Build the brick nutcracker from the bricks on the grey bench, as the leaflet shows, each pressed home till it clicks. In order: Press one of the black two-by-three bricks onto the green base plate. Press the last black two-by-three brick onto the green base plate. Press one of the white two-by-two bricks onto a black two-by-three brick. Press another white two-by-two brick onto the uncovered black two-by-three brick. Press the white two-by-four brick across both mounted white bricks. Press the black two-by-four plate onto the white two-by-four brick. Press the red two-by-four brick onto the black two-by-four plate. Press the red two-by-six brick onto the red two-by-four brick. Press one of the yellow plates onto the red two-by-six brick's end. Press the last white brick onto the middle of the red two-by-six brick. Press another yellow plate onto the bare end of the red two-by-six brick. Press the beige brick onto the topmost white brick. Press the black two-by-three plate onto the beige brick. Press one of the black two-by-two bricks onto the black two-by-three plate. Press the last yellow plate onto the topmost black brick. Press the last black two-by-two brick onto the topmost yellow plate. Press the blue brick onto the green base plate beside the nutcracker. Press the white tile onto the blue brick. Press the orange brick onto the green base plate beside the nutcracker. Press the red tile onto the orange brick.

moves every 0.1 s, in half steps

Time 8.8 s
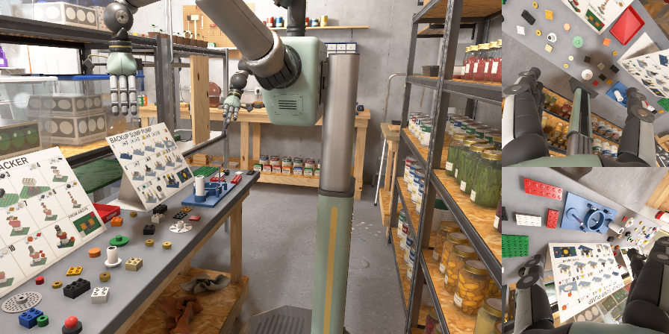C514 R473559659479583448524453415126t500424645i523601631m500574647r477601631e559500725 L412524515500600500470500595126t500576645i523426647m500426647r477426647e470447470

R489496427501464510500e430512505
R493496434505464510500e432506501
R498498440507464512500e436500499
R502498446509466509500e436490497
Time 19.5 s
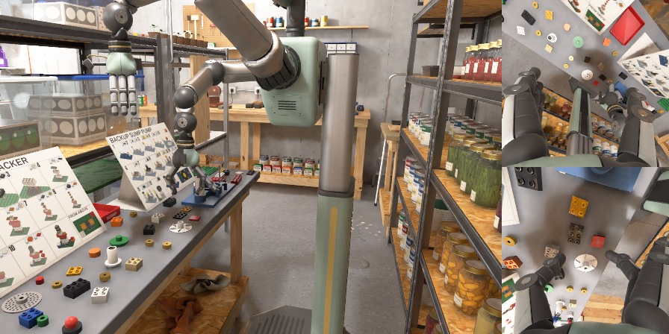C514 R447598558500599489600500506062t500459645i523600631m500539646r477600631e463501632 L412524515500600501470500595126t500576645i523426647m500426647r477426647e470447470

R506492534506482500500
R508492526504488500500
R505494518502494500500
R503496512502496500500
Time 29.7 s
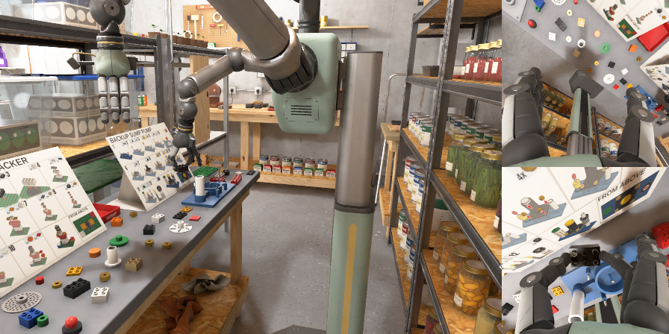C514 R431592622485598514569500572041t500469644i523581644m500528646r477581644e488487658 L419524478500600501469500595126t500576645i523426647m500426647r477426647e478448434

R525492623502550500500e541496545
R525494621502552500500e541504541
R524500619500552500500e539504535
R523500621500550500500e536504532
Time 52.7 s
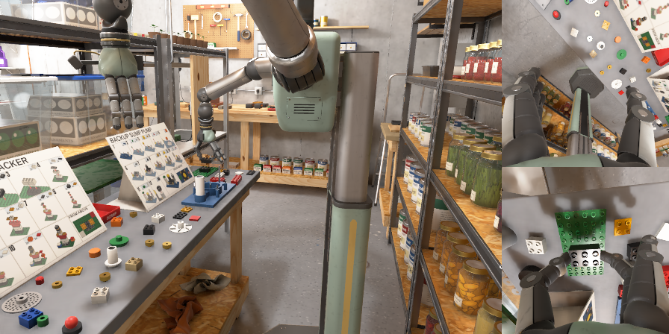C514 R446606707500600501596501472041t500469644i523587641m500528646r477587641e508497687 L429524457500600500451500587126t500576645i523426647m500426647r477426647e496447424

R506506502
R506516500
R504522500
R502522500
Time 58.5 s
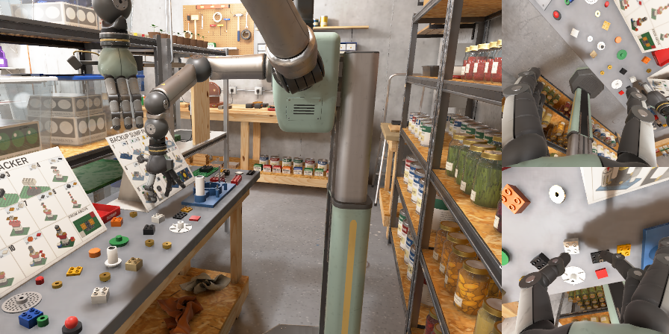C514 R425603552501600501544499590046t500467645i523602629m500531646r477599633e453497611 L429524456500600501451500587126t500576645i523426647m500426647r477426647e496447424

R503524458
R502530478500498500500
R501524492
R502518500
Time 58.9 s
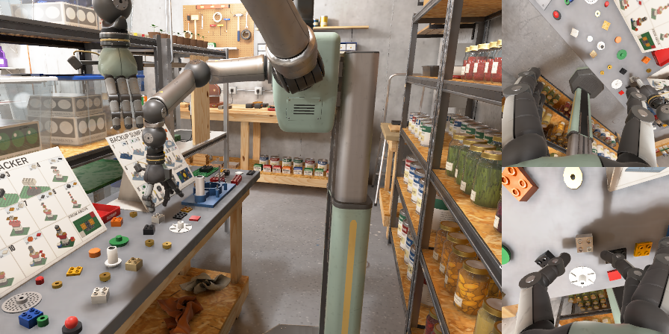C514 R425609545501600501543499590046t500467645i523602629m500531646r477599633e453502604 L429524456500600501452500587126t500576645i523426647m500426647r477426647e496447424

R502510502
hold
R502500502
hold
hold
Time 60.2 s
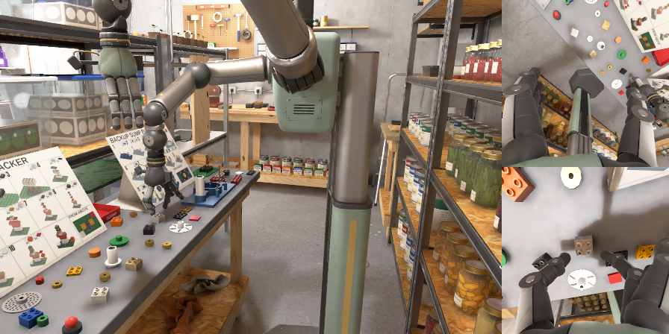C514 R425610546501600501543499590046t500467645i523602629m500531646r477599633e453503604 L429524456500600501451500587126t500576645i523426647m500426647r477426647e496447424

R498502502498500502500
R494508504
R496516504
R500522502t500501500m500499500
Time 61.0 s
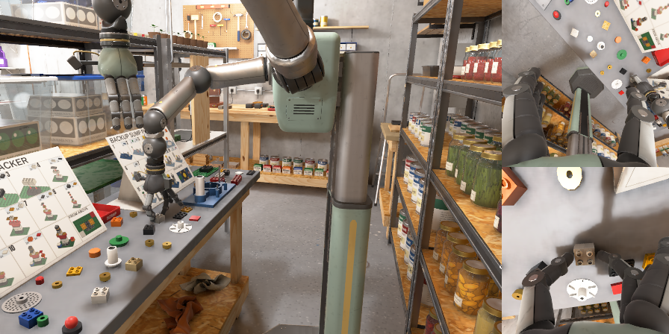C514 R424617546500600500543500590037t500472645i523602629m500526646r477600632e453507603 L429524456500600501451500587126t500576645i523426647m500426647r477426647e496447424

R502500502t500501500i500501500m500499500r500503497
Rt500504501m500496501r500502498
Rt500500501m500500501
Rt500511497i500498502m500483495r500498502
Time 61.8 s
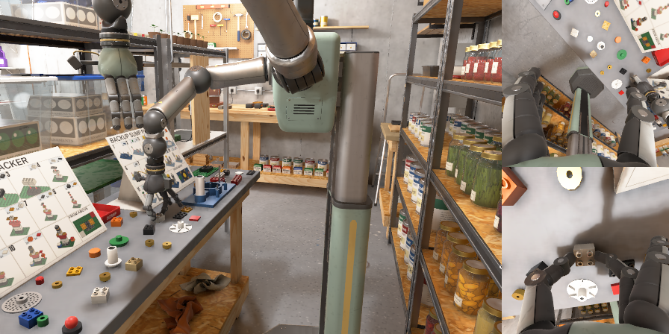C514 R424616546500600500543500590025t500477644i523595636m500520646r477596635e453507603 L429524456500600501451500587126t500576645i523426647m500426647r477426647e496447424

R502470502t500521492i500494504m500469485r500493505
R502454504500502500500t500524490i500495503m500465482r500493505
R504442506500508500500t500525490r500496503
R507428516500518500500m500464481r500496503e498458524
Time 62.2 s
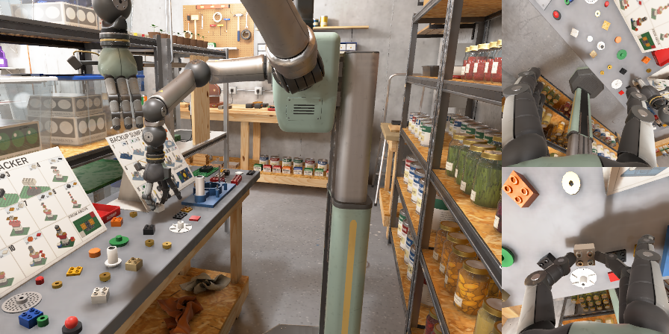C514 R424605547500600500547500588025t500477644i523585642m500520646r477589640e453501606 L429524456500600501451500587126t500576645i523426647m500426647r477426647e496447424

R512420531500528500500i500503498r500498501e499450540
R520424555500536500500r500499500e504454564
R527434576500542500500e512448581
R533448594500548500500e520454591
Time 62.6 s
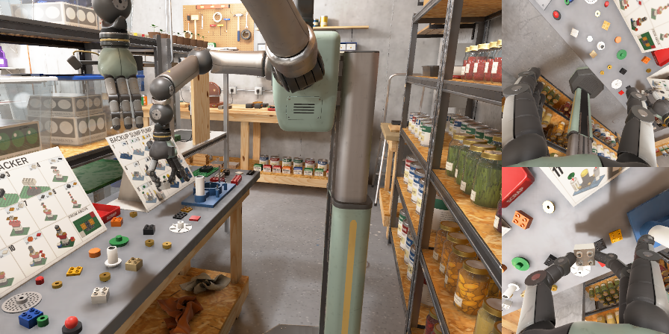C514 R428590560499600500570501571025t500477644i523585642m500520646r477583643e454490620 L429524456500600501452500587126t500576645i523426647m500426647r477426647e496447424

R535460604500552498500e529452592
R538466608500556498500e537460596
R536470608500556498500e543478595
R536476606500552498500
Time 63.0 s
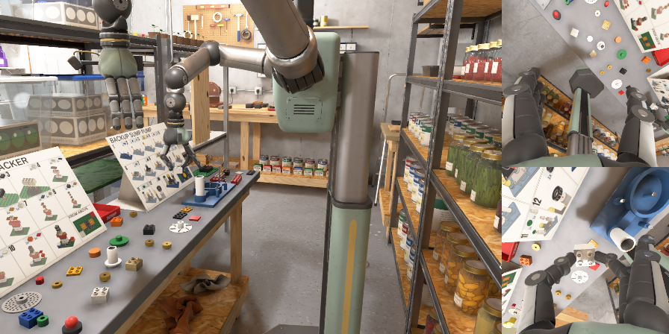C514 R435583584499600500593500536025t500477644i523585642m500520646r477583644e462482642 L429524456500600501451500587126t500576645i523426647m500426647r477426647e496447424

R535478600500548500500
R533482592502544500500e551474569
R530484586502538498500e550470559
R525486572500528498500e548488553
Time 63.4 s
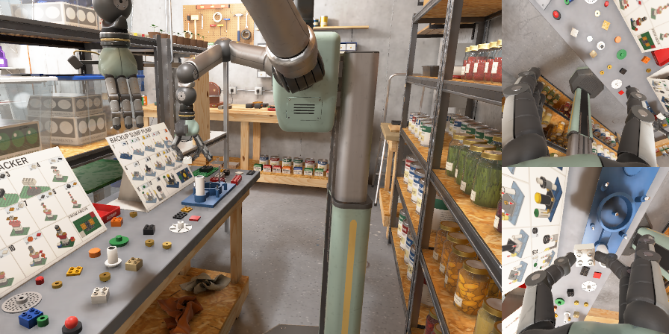C514 R441579603500600500600500505025t500477644i523585642m500520646r477583644e474478660 L429524456500600501451500587126t500576645i523426647m500426647r477426647e496447424

R522490563500522500500
R518490551502518500500
R515492539500512500500
R512494527500508500500
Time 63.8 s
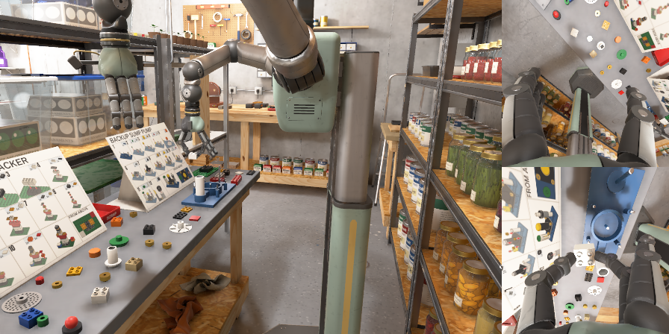C514 R445578614500600500600500493025t500477644i523585642m500520646r477583644e483478669 L429524457500600500451500587126t500576645i523426647m500426647r477426647e496447424

R507496520502506500500
R505496510
hold
hold
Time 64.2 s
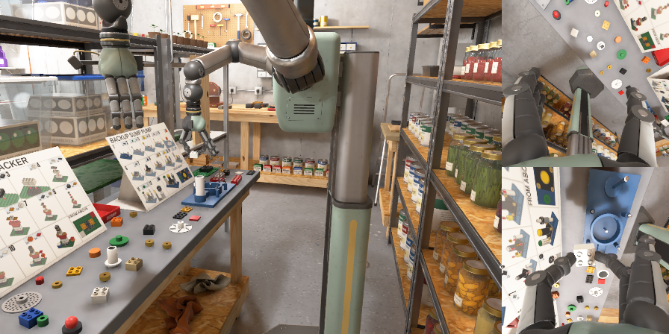C514 R445577616500600501600500491025t500477644i523586642m500520646r477583644e484478671 L429524456500600500451500587126t500576645i523426647m500426647r477426647e496447424

hold
hold
B500499499
B497491489
R502500502 B493478472
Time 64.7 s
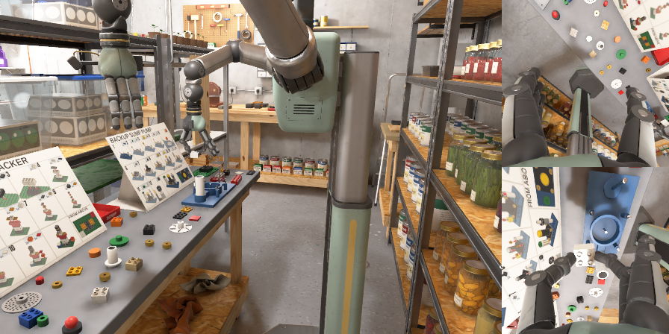C514 R446577617500600502600500490025t500477644i523586642m500520646r477583644e486478673 L428524458500600501453499588126t500576645i523426647m500426647r477426647e495447426

R505500510498500500500 B489466457
B487460449
B487461451
B490470462
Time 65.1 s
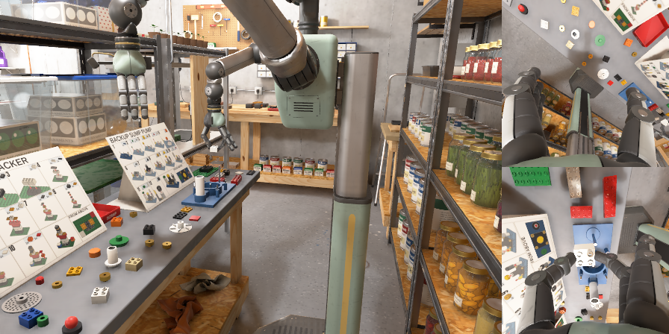C514 R465578650500600500597500476025t500477644i523586642m500520646r477583644e513478697 L425523496500600500466500594126t500576645i523426647m500426647r477426647e485447451

B495485480
hold
hold
hold
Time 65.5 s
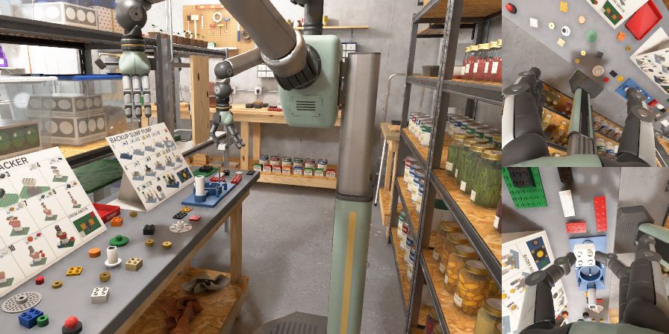C514 R470577654500600501596500473025t500477644i523586642m500520646r477583644e518478701 L424524500500600501469499595126t500576645i523426647m500426647r477426647e484448457

hold
hold
hold
hold
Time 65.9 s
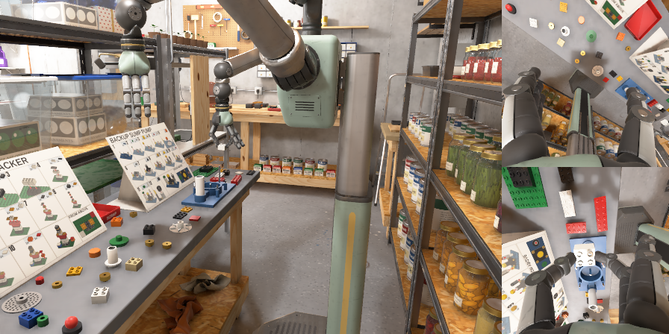C514 R470577655500600501596500473025t500477644i523586642m500520646r477583644e519478701 L425523502500600500469500595126t500576645i523426647m500426647r477426647e483447457

hold
hold
R493504509
R488510527
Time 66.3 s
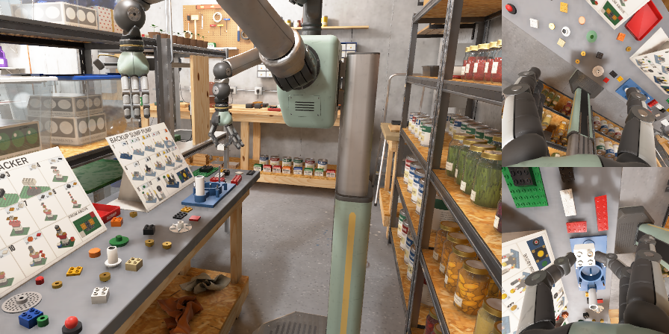C514 R469577655500600501596500473025t500477644i523586642m500520646r477583644e519478701 L424524501500600501469500595126t500576645i523426647m500426647r477426647e483447457

R481516543
R472522554
R461528567
R453532577
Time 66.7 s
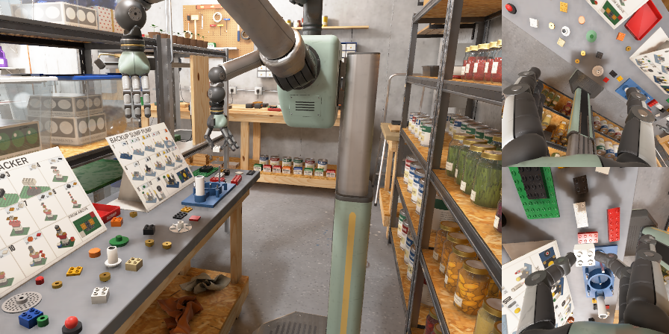C514 R462583667501600500596500473025t500477644i523586642m500520646r477583644e519481702 L424523501500600500469500595126t500576645i523426647m500426647r477426647e483447457

R450536582
R448538584
R452536582502502502500e467516482
R455534575
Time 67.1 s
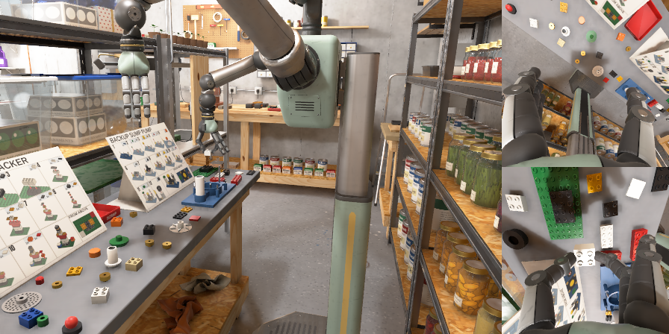C514 R450591685501600501596499472025t500477644i523586642m500520646r477583644e514485700 L424524501500600500469500595126t500576645i523426647m500426647r477426647e484447457

R462532563
R470532552
R478530536e477540486
R487530521e483536489
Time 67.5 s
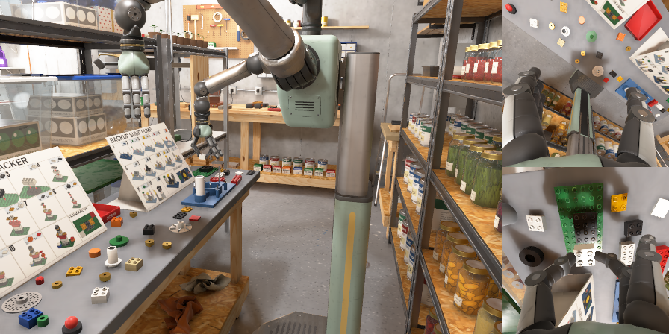C514 R442599697500600501596500472025t500477644i523586642m500520646r477583644e508492697 L424524501500600500469500595126t500576645i523426647m500426647r477426647e484447457

R497526510
R500516504
R502508498
R502504498
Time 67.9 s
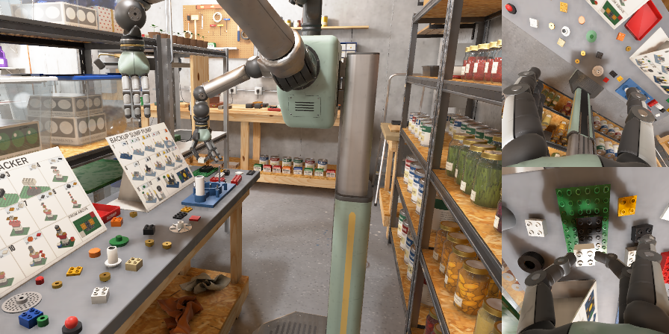C514 R442603698500600501596500472025t500477644i523586642m500520646r477583644e507495696 L424524501500600500469500595126t500576645i523426647m500426647r477426647e484447457

hold
hold
hold
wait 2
R508504503500500498500
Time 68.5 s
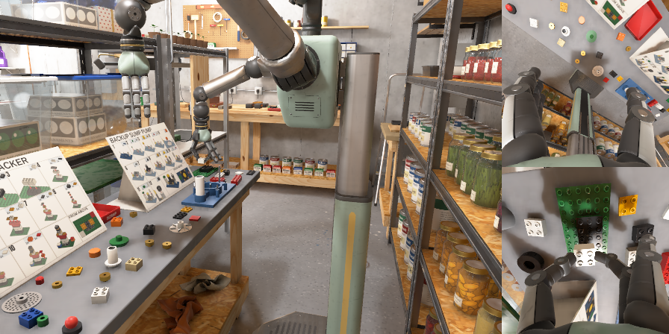C514 R442604698500600501596500472025t500477644i523586642m500520646r477583644e507495696 L424524501500600500469500595126t500576645i523426647m500426647r477426647e484447457

R511512509
R509520507
R504522502498500500500
R502520498
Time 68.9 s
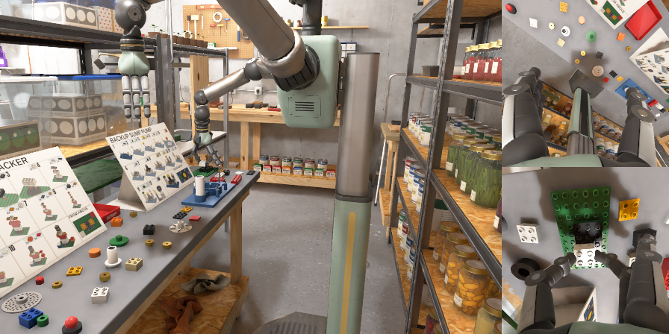C514 R443608699501600500596499472025t500477644i523586642m500520646r477583644e507497695 L424524501500600500469500595126t500576645i523426647m500426647r477426647e484447457

R502514498
R502510500
R504508500
R506512502
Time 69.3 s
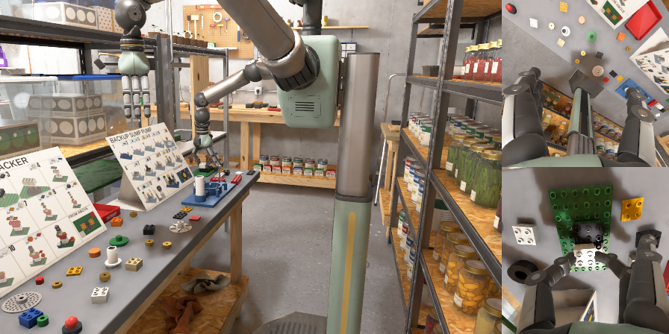C514 R443610699501600500596499472025t500477644i523586642m500520646r477583644e506499695 L424524501500600500469500595126t500576645i523426647m500426647r477426647e484447457

R506518502500500498500
R508522501
R510522503
R510522503
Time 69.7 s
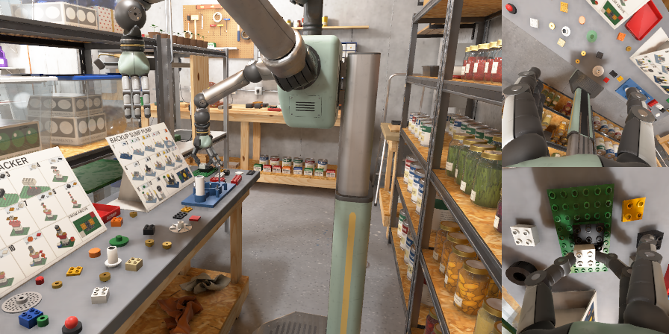C514 R443611699501600500596499472025t500477644i523586642m500520645r477583644e505500694 L425524501500600501469499595126t500576645i523426647m500426647r477426647e483447457

hold
hold
R506508502t500513496i500501499m500480493r500503498
R504496500500500500500t500499500i500501500m500499500r500501500
R504496500m500500501
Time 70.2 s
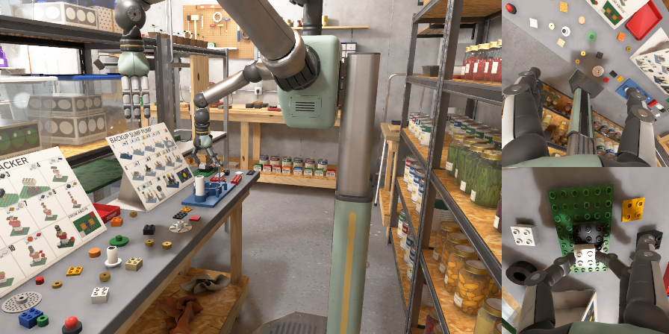C514 R443611699501600500596499472027t500477644i523585642m500521646r477582644e506499694 L424524501500600500469500595126t500576645i523426647m500426647r477426647e483447457

R504496500i500501499m500500499
Rt500500499m500500499
R504492500t500499500m500501500
R502482500t500495500i500504498m500505500r500505497
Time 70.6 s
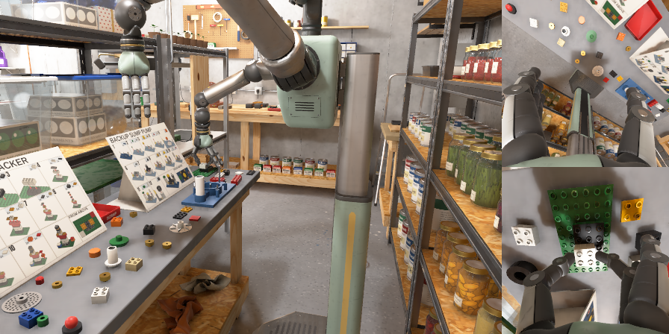C514 R443610699501600500596499472030t500475644i523586642m500523646r477584643e506499695 L424524501500600500469500595126t500576645i523426647m500426647r477426647e484447457

R500470500500502500500t500492501i500511493m500508501r500511493
R498464500498510500500t500494501i500511492r500509494
R494464504498520500500t500498501i500507495m500502501r500511492
R487474513496532502500t500498500i500504497m500502500r500506495
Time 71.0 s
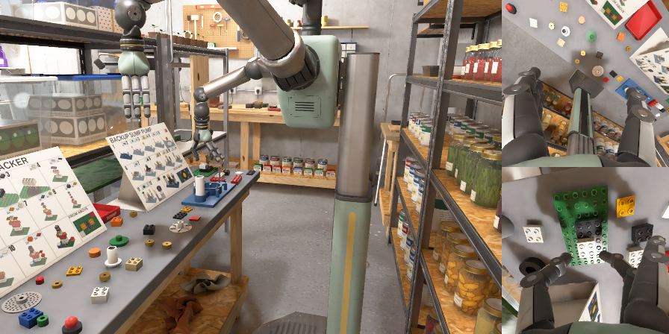C514 R442603700501600499593499465043t500469645i523595636m500530647r477593637e507496696 L424524501500600500469500595126t500576645i523426647m500426647r477426647e484447457

R477484518494546504500i500504497
R475494520494554504500i500504496r500504497
R473496520494560504500t500499500i500504496
R473496520496564506500i500504496r500506495
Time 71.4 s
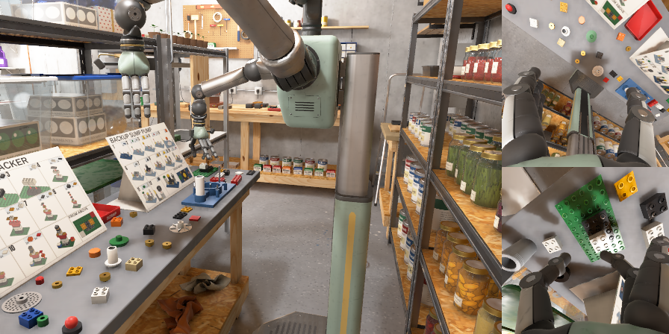C514 R436601704497600495572499431045t500468645i523597634m500531647r477596635e505499694 L424524501500600500469500595126t500576645i523426647m500426647r477426647e484447457

R475498520497564508500i500502498
R477500520497566508500r500504496
R477500520497566508500
R475500518499564508500
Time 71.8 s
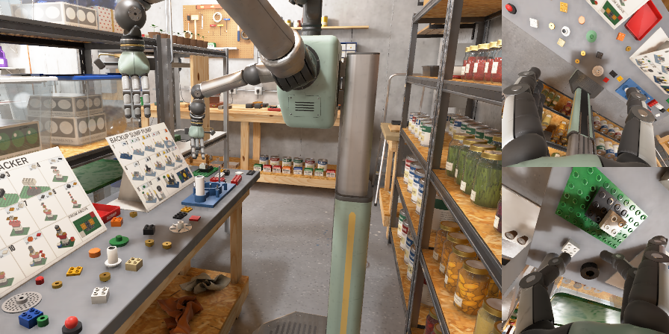C514 R430601709489599496529499404045t500468645i523596635m500531647r477598634e505503693 L424523501500600500469500595126t500576645i523426647m500426647r477426647e484447457

R475504516501560508500
R477506516501558510500
R479506516501554508500
R485512513502546506500r500504497
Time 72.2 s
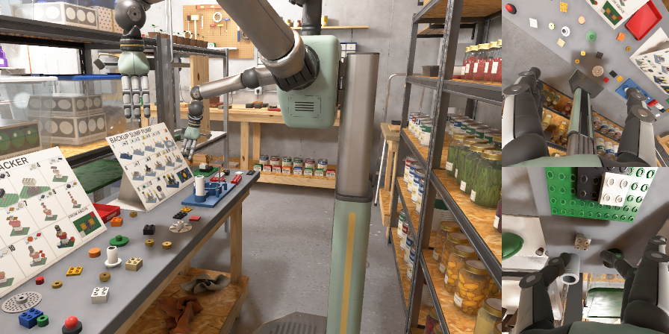C514 R424603713483599502484499401045t500468645i523596635m500531647r477597634e503507691 L424524501500600500469500595126t500576645i523426647m500426647r477426647e484447457

R487516509502538506500
R494518504502532506500
R498518502502524504500r500504496
R502518502500514502500
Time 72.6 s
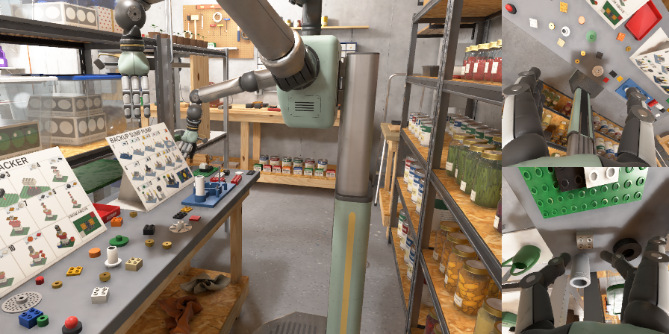C514 R421607714481598508460500408045t500468645i523596635m500531647r477600632e502511689 L424524501500600500469500595126t500576645i523426647m500426647r477426647e484447457

R502514498r500504497
R502508498r500502498
R504504498r500504496
Rr500502498
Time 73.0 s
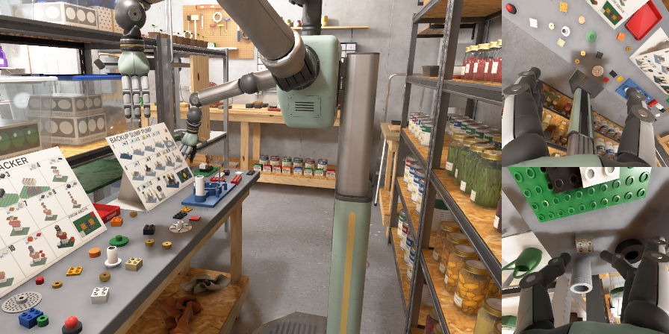C514 R421610714481598508458500409045t500468645i523596635m500531647r477601630e501512688 L424524501500600500469500595126t500576645i523426647m500426647r477426647e484447457

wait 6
R504498498
hold
R504498498
hold
hold
R504504498502500500500
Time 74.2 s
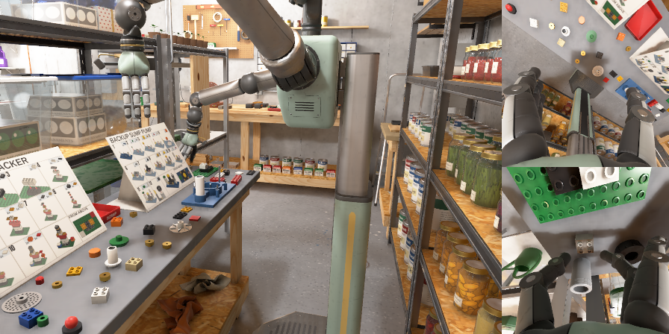C514 R421610714481598508459500409045t500468645i523596635m500531647r477603629e502512689 L424524501500600500469500595126t500576645i523426647m500426647r477426647e484447457

R504512500
R504518500
R502522500t500501500i500507494m500498500
R502520500t500505500m500495500
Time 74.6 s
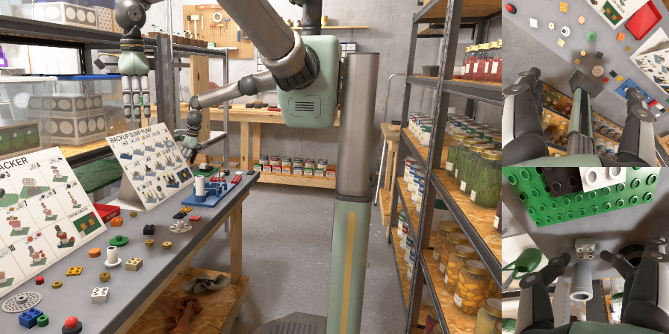C514 R421614714481598509458500409045t500468645i523596635m500531647r477603629e501515687 L424524501500600500469500595126t500576645i523426647m500426647r477426647e484447457

R504516498t500508500
R504510498t500505500m500495500
Rt500505500m500495500
R504500500t500504500m500495500
